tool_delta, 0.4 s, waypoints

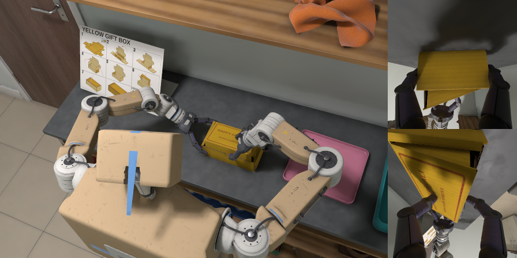R 6 1304 784, -36 87 33, -41 17 -90, 58, tips 0 -39 146, 0 36 146. L -86 1358 862, 74 59 -33, 41 0 91, 125, tips 0 75 145, 0 -67 146. Base. Camera 1397, -9 83 56, 99 11 0

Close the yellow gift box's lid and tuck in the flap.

R502516502480500510499t500502500i500502500 L499499500500500500484t500488504i500516503
